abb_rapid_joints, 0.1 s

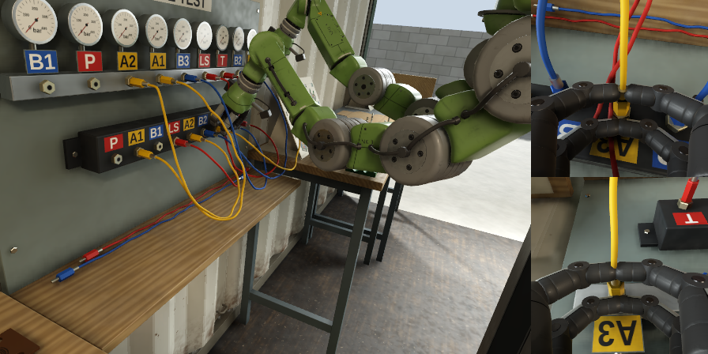R joints 15 38 57 42 138 135 29, 686 -334 349, 52 0 -85, 1 100 1, 0, tips 19 -8 128, 18 3 128, -18 5 132, -18 -4 132. L joints -30 42 22 60 135 114 83, 676 -115 213, 51 -14 -85, 0 99 -16, 2, tips 18 11 130, 18 -7 131, -18 -5 132, -18 5 132. Torso joints 663. Base. Camera 176 708 452, 37 -86 -36, -90 -43 10
T_ROB_R: MoveAbsJ [15.5,37.6,56.8,41.7,138.0,134.7,29.3], vmax, fine, tool0;
T_ROB_R: g_MoveTo 0.0;
T_ROB_R: Set_thumb [18.6,-8.1,127.6];
T_ROB_R: Set_index [18.4,3.4,128.0];
T_ROB_R: Set_middle [-18.4,4.9,132.3];
T_ROB_R: Set_ring [-18.4,-4.3,132.1];
T_ROB_L: MoveAbsJ [-30.1,41.7,22.2,59.9,134.6,114.0,82.6], vmax, fine, tool0;
T_ROB_L: g_MoveTo 1.7;
T_ROB_L: Set_thumb [18.3,10.9,130.1];
T_ROB_L: Set_index [18.4,-6.9,130.8];
T_ROB_L: Set_middle [-18.4,-4.7,132.3];
T_ROB_L: Set_ring [-18.4,4.5,132.1];
Set_torso [662.6];
Set_base [0.0,0.0,0.0];

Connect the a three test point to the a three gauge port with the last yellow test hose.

T_ROB_R: MoveAbsJ [15.2,39.9,54.1,40.7,139.3,132.4,30.3], vmax, fine, tool0;
T_ROB_R: Set_thumb [18.6,8.3,117.5];
T_ROB_R: Set_index [18.4,-22.4,108.1];
T_ROB_R: Set_middle [-18.4,-25.6,104.8];
T_ROB_R: Set_ring [-18.4,26.4,104.3];
T_ROB_L: MoveAbsJ [-29.7,42.6,21.2,58.9,135.3,112.3,83.2], vmax, fine, tool0;
T_ROB_L: g_MoveTo 0.0;
T_ROB_L: Set_thumb [18.3,-8.1,116.2];
T_ROB_L: Set_index [18.4,22.2,106.9];
T_ROB_L: Set_middle [-18.4,26.4,104.4];
T_ROB_L: Set_ring [-18.4,-26.4,105.1];
Set_base [0.0,0.1,0.0];
